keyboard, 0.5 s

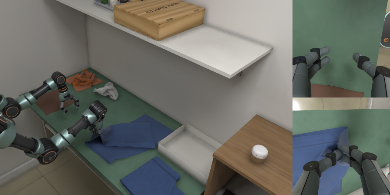R -249 1094 1192, -18 93 32, -67 -35 65, 0, tips 0 -8 145, 12 6 147, -12 7 147. L -437 1131 1431, 23 97 -4, -70 13 -70, 47, tips 0 33 146, 12 -31 147, -12 -31 147. Base. Camera 1243, 2 58 81, 100 -4 0

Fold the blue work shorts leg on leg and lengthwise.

R> d28 f28 s27 k3 q1 l1
